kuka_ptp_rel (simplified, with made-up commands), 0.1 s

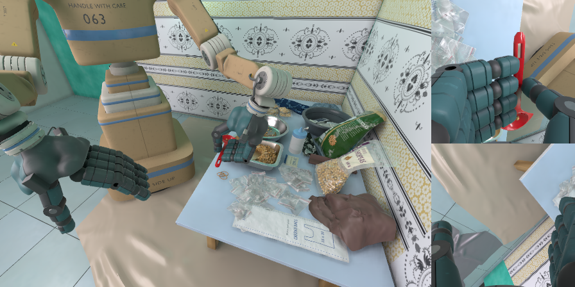R joints 54 11 63 31 -93 -76, 698 -109 215, 9 34 -93, 0 94 34, 156, tips 0 -96 181, 43 93 184, 14 93 184, -14 93 184, -43 93 184. L joints 50 23 53 -141 106 -126, 603 264 164, -25 -29 -92, -59 -71 38, 6, tips 0 42 181, 43 10 166, 14 10 166, -14 10 166, -43 10 166. Torso joints 223. Camera 1057 17 575, -74 32 -59, 40 92 -1

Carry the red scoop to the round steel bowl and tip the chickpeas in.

L: PTP_REL {A1 2.29, A2 -1.15, A3 -3.52, A4 -0.84, A5 -1.15, A6 0.06}
L: GRIP(0.0)
